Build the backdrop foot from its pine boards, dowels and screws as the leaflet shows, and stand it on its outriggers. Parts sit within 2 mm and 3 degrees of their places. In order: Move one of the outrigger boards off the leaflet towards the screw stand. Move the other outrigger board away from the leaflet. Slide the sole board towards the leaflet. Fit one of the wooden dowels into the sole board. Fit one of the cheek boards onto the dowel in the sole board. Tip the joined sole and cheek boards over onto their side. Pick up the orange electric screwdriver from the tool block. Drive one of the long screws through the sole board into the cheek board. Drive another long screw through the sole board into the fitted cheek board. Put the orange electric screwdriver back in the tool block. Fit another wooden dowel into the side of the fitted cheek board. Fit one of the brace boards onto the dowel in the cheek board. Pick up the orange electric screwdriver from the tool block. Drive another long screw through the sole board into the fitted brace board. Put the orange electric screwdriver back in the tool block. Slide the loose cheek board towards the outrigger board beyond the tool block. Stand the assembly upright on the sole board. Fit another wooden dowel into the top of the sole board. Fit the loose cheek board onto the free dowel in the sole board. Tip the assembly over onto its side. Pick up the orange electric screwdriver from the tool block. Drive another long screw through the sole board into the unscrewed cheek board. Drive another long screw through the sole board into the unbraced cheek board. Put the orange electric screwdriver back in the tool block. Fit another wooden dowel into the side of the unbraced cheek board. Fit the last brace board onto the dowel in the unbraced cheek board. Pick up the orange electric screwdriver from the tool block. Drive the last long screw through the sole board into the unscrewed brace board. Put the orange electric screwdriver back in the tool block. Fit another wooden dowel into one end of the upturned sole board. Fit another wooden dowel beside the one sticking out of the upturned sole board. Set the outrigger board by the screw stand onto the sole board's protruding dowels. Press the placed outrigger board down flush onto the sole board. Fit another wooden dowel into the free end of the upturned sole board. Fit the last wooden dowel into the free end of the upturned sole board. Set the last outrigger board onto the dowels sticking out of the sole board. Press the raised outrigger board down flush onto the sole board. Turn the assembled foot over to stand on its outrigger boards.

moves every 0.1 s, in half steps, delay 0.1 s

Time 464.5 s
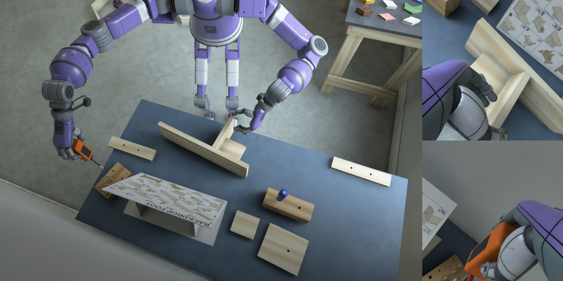C565 R368718347500600497477497403035t514526624i521576625m504577625r488573621e383685444 L504752386420553530490440580044t515483625i521424626m504424625r488423621e585731446

L418430485472534479500
L420432485472534479500
L418430485472534479500
L419432486472532479500
L417430487472534479500
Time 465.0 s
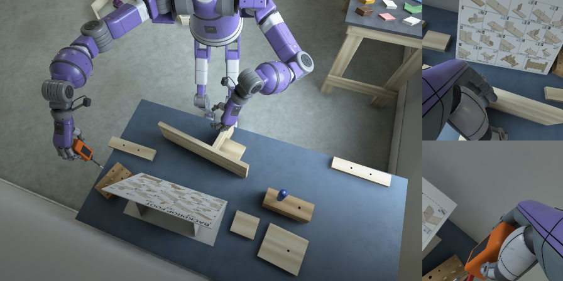C565 R368718347500600497477497403035t514526624i521576625m504577625r487573621e383685444 L482733382445576534509464593044t515483625i521424626m504424625r488423621e564723424

L417432487472534479500
L415432488472534479500
L422440489472532479500
L438462487473530481500
L462494485477528483500
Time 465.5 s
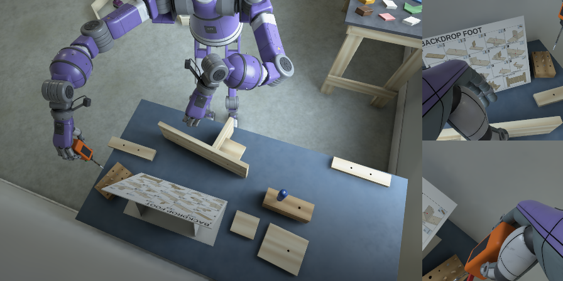C565 R368718347500600497477497403035t514526624i521576625m504577625r487573621e383685444 L461717379472593525534485593044t515483625i521424626m504424625r488423621e542707413

L493536483480524486500
L517570481483518491500e528530509
L529590482485518490500
L533592481485516490500
L531592482485516490500
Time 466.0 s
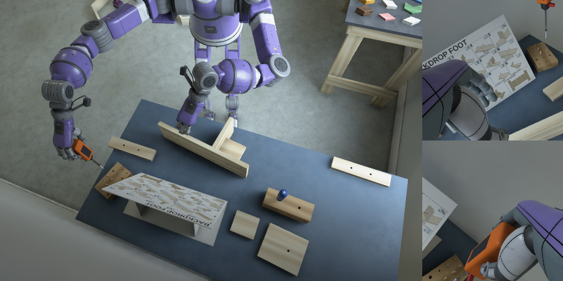C565 R368718347500600497477497403035t514526624i521576625m504577625r488573621e383685444 L463732373489599513551495586044t515483625i521424626m504424625r488423621e546714415

L531594482487516489500
L531592482487516489500
L528580484488514491500
L519556489492510493500
L512536493495506496500
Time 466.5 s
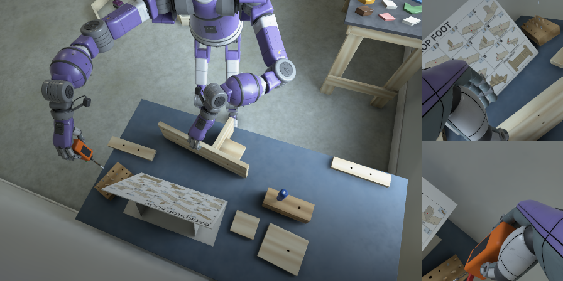C565 R368718347500600497477497403035t514526624i521576625m504577625r488573621e383685444 L471756368499600502563499578044t515483625i521424626m504424625r488423621e553723420

hold
L503502501
hold
hold
hold
